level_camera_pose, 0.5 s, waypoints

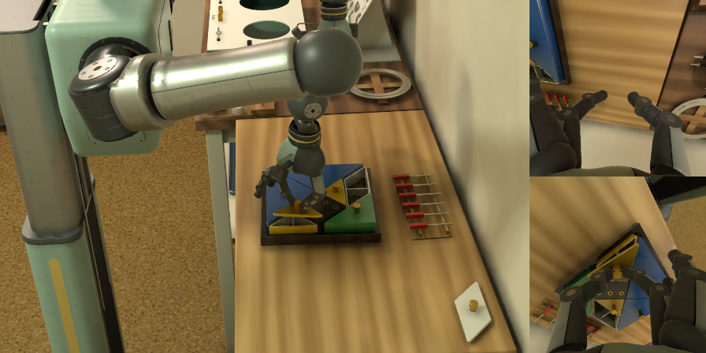R 24 942 1341, -9 99 7, -83 -12 55, 9, tips 0 -15 144, 23 78 145, 0 12 146, -23 78 145. L 123 882 1739, 0 99 -16, 1 16 99, 29, tips 0 24 145, 23 -103 129, 0 -23 146, -23 -97 134. Camera 1036, -2 55 84, 100 4 0
R506735585491599507417488555009t500500500i500500500m500500500r500500500 L531721685500599484501516599029t500500500i500500500m500500500r500500500

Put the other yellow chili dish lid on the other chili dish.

R504738586489599507415487550000t500519490m500470483 Li500501501r500496496
